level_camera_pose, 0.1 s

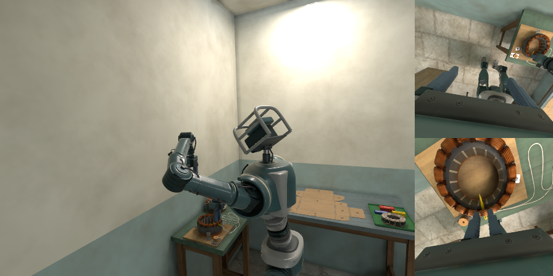R 33 678 1372, -1 100 1, 65 0 76, 18. L -105 324 1049, 0 100 0, 49 0 87, 110. Base. Camera 791, -1 11 99, 100 5 0
R508669593499600501565500576018 L474581512500600500549500587110 B500500500

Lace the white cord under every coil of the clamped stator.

R504670597499600500565500576018
